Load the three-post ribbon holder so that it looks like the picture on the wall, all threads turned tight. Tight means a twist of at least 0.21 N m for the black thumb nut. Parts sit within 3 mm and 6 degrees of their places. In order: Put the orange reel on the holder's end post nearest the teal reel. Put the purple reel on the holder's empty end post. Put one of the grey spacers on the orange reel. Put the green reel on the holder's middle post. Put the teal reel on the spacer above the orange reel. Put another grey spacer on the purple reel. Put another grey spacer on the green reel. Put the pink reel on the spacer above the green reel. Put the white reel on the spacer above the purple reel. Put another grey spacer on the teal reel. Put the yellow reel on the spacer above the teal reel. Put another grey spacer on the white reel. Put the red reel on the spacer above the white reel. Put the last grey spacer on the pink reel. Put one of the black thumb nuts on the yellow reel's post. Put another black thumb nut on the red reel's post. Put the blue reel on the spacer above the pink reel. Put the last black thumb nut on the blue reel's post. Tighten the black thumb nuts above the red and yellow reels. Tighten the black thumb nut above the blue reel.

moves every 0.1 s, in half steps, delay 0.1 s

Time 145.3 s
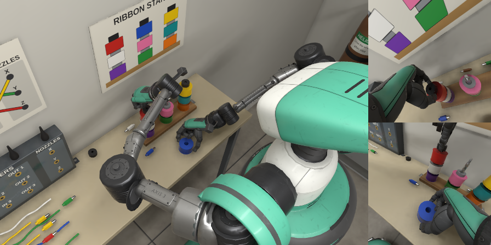C553 R520762426480593469416500555038t515509625i515581625m506544573r490540565l479539559e620680459 L482730439500600499584499445016t515475624i515432625m507455564r490459558l478459552e476681344

Rt500501500r500500501
Rt501506499i501493499m500500498r500500498l500500498
Rm500500497r500500497
Rt500507499i500492499m500500497r500500497l501500497
Rt500508500m500500497r500500497l501501497
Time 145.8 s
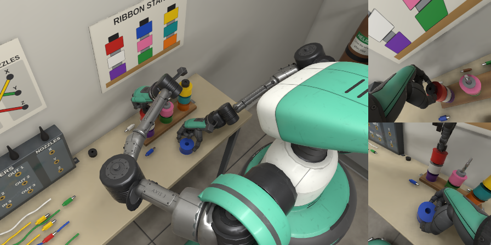C553 R520762426480593469416500555035t515511624i515578625m506544573r490540564l479539558e620680459 L482730439500600499584499445016t515475624i515432625m507455564r490459558l478459552e476681344

Rm500500497r500500497
Rm500500497r500500497l500500498
Rm500500497r500500497l500500498 L500502500500506500500e495492496
L500502500500538500500
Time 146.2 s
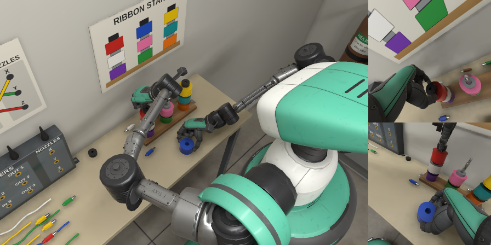C553 R520762426480593469416500555035t515511624i514578625m506544569r490540560l479540555e620680459 L482730439500600499584499445016t515475624i515432625m507455564r490459558l478459552e476681344

Ri501492500m500500497r500501498l500501498 L500502500500574500500
L500502497500594500500
L500500497501600498500
Rm500501499r500502499 L498500499501598498500e483488464
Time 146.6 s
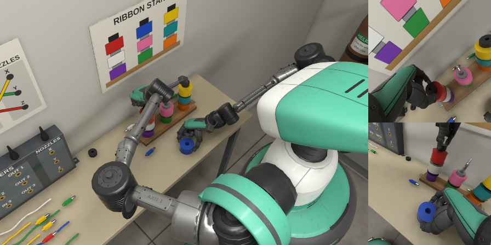C553 R520762426480593469416500555035t515511625i515578626m506544565r490541558l478541552e620680459 L482730439500600498554499416016t516475624i515432625m507455564r490459558l478459552e472680337

Re494496501 L497500500501596498500
L497500500503594500500
L497500500503594500500
L497500500501596498500
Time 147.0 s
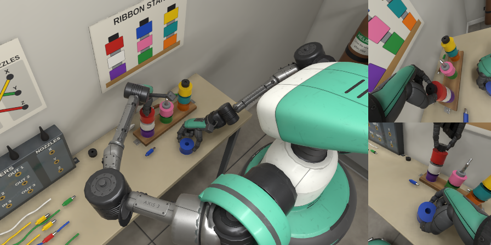C553 R520762426480593469416500555035t515511625i515577626m506545564r490543557l478541552e620679459 L482730439500600498489498401016t516474624i515432625m507455564r490459558l478459552e470678332

L497500500501598498500
L498500503501600498500
L498500503500598500500t498495499i501506499r500499499
L499500502500570500500t498498500i500502500
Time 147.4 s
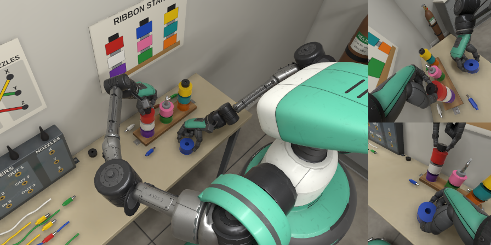C553 R520762426480593469416500555035t515511625i515577626m506545564r490543557l478541552e620679459 L482730439500600499429499430016t517474624i515432625m507455564r490459558l478459552e475680343

L499500502500532500500t499500500i500499500r500501500
Lt500501500r500501501
L500500500t500501500i500498500
Lt500502500i500498500
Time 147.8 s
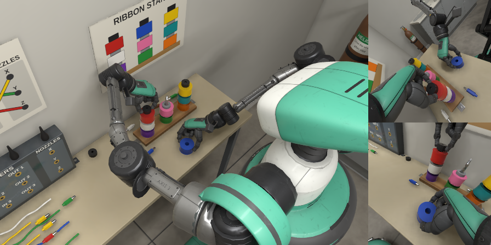C553 R520762426480593469416500555035t515511625i515577626m506545564r490543557l478541552e620679459 L482730439500600499411500455018t517476625i515431625m507455564r490459558l478459552e481679352

Lt500505500i500495500
Lt499507500i500494500m500501505r500500503l500500502
Li500495500m500501507r500500504l500501503
Lt499503500m500501507r500501503
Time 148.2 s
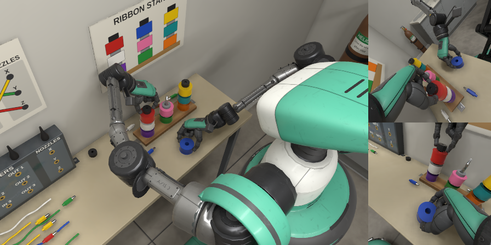C553 R520762426480593469416500555035t515511625i515577626m506545564r490543557l478541552e620679459 L482731439500600499411500455025t517480625i515426625m507456565r490459559l478459553e481679353

Lt499501500m500500505r500500502
Lr499500503l500500502
hold
Lr500500502
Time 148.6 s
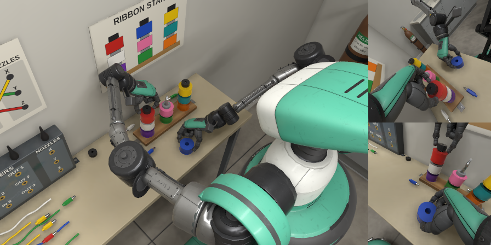C553 R520762426480593469416500555035t515511625i515577626m506545564r490543557l478541552e620679459 L482730439500600499411500455029t516483625i515423625m507456573r490459563l478460556e481679353

Lm500500501r500500502l500500502
Lt499500500
hold
R500498500 L500498500
R500480500t499508500 L498482499500492500500l501501501
R500454500 L500460497500484500500
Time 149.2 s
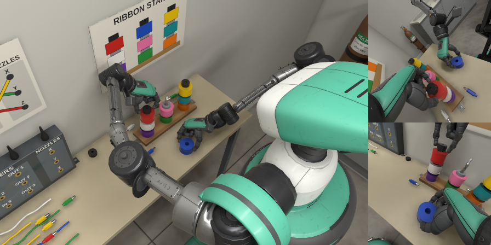C553 R520762426480593469416500555035t515511625i515577626m506545564r490543557l478541552e620679459 L482730439500600499411500455029t515484625i515423625m507456574r490459566l478460559e481678353

R499426502 L496444495500474500500
R500406500e518448506 L493442492501466498500e468482457
R499400504e518444506 L487456490501460498500e468482453
R496402512500500500500e516446502 L484476488501460498500
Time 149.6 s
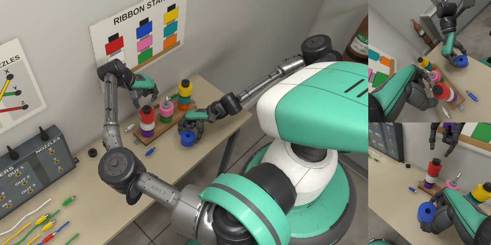C553 R520746426479593469416500555035t514511625i515577626m506545564r490543557l478541552e623672460 L481720438500600499422500437029t515484625i515423625m507456574r490459566l479461560e476676346

R490412523e519452502 L481494485500460500500
R486422535e513458500 L478508483500460500500
R483432548e511464499 L478514483500460500500
R479440560e508468499 L476516482501462498500
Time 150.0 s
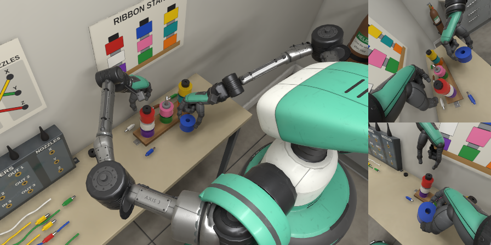C553 R518729432479593469416500555035t514511625i515577626m506545564r490543557l478541552e626662460 L477719435500600499443500418029t515484625i515423625m507456574r490459566l479461560e471675336

R475452574t501508499e503474500 L476518482501462498500
R471462584e492478501 L476518482500460500500
R469470592e483484502 L475516483500460500500
R466474595e479488504 L475516483500460500500
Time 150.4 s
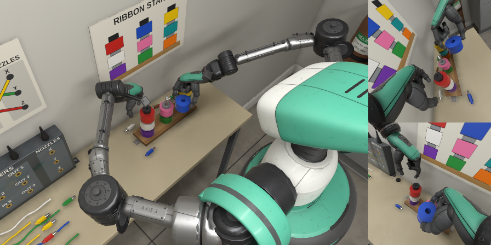C553 R513719447480593469416500555035t514511624i515577626m506545564r490543557l478541552e626657460 L472723432500600500468500405029t515484625i515423625m507456574r490459566l479461560e468676327

R469484589e475494503 L476518482500462500500
R473494578502500501500 L476516482500462500500
R484512553 L476516482500460500500
R492526527 L476518482500460500500
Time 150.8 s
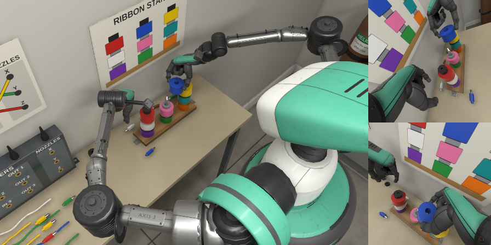C553 R507717464480593469416500554035t514511624i515577626m506545564r490543557l478541552e621655461 L467726428501600500495500400029t515484625i515423625m507456574r490459566l479461560e467675321

R498524509 L476516482500460500500
L478516483500460500500
R500500500 L476516482500460500500
Rt502507500i501492499 L478518483500460500500
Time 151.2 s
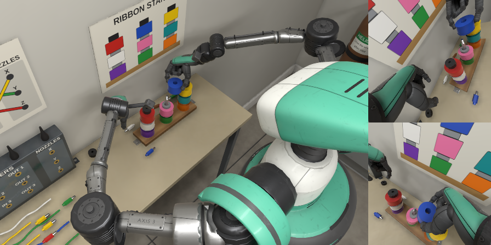C553 R506721466479593469416499555035t514511624i515577626m506545564r490543557l478541552e620657461 L461730424501600500527500404029t515484625i515423625m507456574r490459566l479461560e466676316

L476516482499460502500
L476516482499460502500
L476516482500462500500
L478518483500462500500e500502500
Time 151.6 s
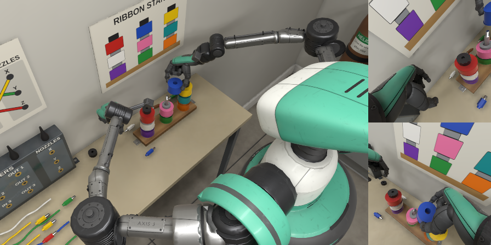C553 R506721466479593470416499555035t515511625i515577626m506545564r490543557l478541552e620657461 L457733421500600500550500414029t515484625i515423625m507456574r490459566l479461560e466677314

L475518483500460500500
L475516483500460500500
L476518482498460499500
L476516482497460500500
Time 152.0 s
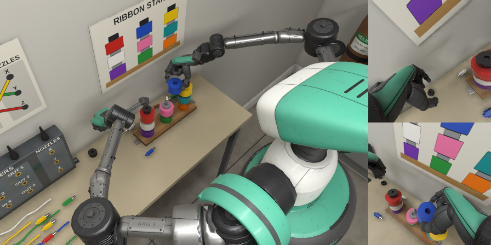C553 R506721466479593470416499555035t515511625i515577626m506545564r490543557l478541552e620657461 L451737417501600500575499434029t515484625i515423625m507456574r490459566l479461560e467679315

L476516482499460502500
L478518483499462502500
L478518483500462500500
Rt500509500 L475516483500460500500
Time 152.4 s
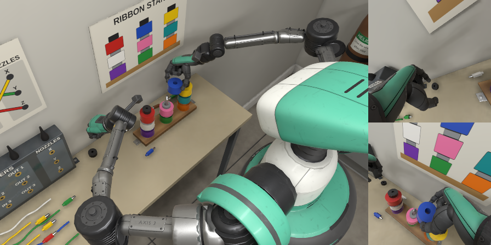C553 R506721466479593470416499555035t515511625i515577626m506545564r490543557l478541552e620657461 L447741413500600499589499454029t515484625i515423625m507456574r490459566l479461560e467681316

L473516482499460502500
L476518482497460500500e504504521
L477518484498462499500
L473518489500464500500
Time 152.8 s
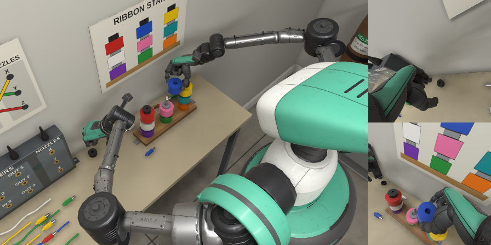C553 R506721466479593470416499555035t515511625i515577626m506545564r490543557l478541552e620657461 L442744410501600499598499481029t515484625i515423625m507456574r490459566l479461560e468683319

L467526500500470500500
L461532515499476502500
L460532525499486502500
L466528527500494500500
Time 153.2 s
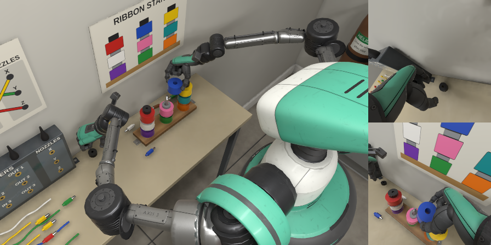C553 R506721466479593470416499555035t515511625i515577626m506545564r490543557l478541552e620657461 L435750411501600499600499500029t515484625i515423625m507456574r490459566l479461560e470685326

L480518520502498501500
hold
L499500502
hold
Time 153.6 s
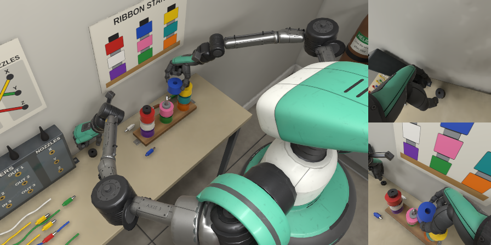C553 R506721467479593470416499555035t515511625i515577626m506545564r490543557l478541552e620657461 L431753414500600499600500502029t515484625i515423625m507456574r490459566l479461560e473687332

hold
hold
R487496485
R473492469
R465490460
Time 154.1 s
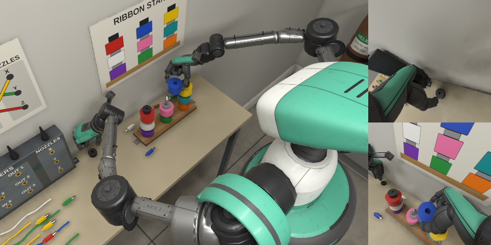C553 R505721466479593470416499555035t515511625i515577626m506545564r490543557l478541552e619657461 L431753414500600499600500502029t515484625i515423625m507456574r490459566l479461560e473687332

R469496465e470492500
R479508478e473494499
R490520490 L501502498
R498528499 L504520498
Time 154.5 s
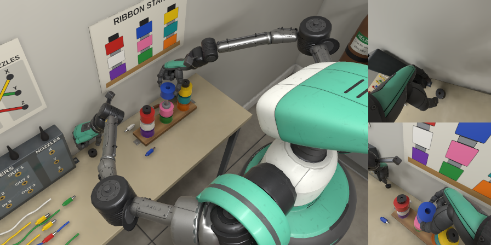C553 R499720459479593470416499555035t515511625i515577626m506545564r490543557l478541552e613656461 L431753414500600499600500502029t515484625i515423625m507456574r490459566l479461560e473687332

R503534500 L507540498
R502538501 L506554499
R500542500 L503554500500500500500t500497500i500502500
R500540500 L501546498t500496500i500503500m500500499e510512513
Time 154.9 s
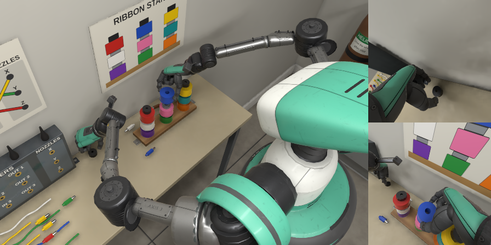C553 R499728459479593470416499555035t515511625i515577626m506545564r490543557l478541552e611660461 L432762414500600499600500502029t515483625i515423625m507456574r490459566l479461560e475691334

R501536498 L501532498t501492499i501507499m500500497r500500497l500500498
R501522498 L500516500t500498500i500501500m499500500r500501500l501500500
Lt500501500l500500501
R500498500 Lm500500502l500500501
